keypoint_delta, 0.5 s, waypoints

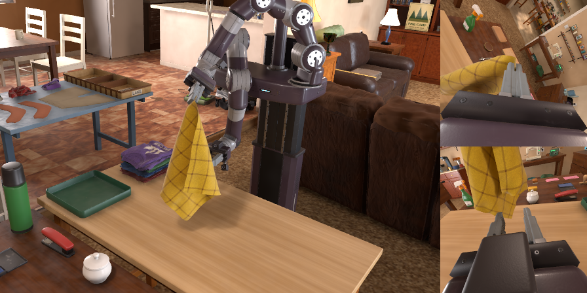R -23 704 1431, -47 9 -88, -88 0 47, 38. L -67 409 1279, -19 37 -91, -80 -59 -7, 2. Base. Camera 1711, 2 40 91, 100 -5 0

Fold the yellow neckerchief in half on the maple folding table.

R500500500500500500500500500 L500500500504502500497497500
